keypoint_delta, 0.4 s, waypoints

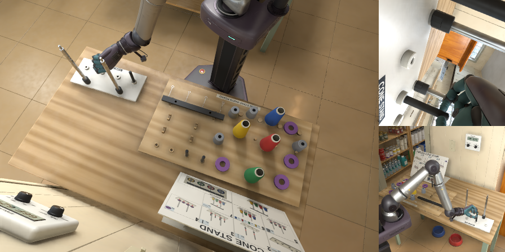R -387 781 562, -93 32 17, -19 -3 -98, 1, tips 17 35 106, 19 56 108, 6 45 64, -10 43 57, -22 42 52. Base. Camera 871, 2 94 34, 100 -2 0

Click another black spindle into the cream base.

R518500495503502513498501492t500491501i499510500m500500503r500500502l500498502 B500500500
